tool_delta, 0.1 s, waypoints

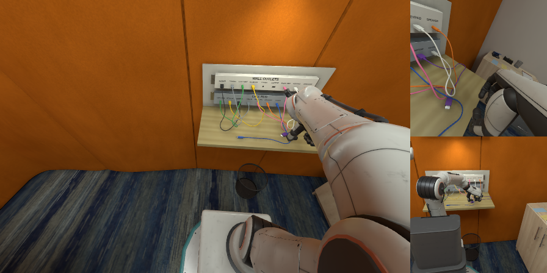R 432 475 409, 3 98 19, 100 -4 5, 16, tips 24 40 155, 25 93 157, 9 62 105, -14 57 94, -30 56 85. Base. Camera 1418, 0 74 67, 100 0 0

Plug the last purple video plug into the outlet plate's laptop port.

R507485502494501524499t500501500i500500500m500500500r500500500l500500500 B500500500
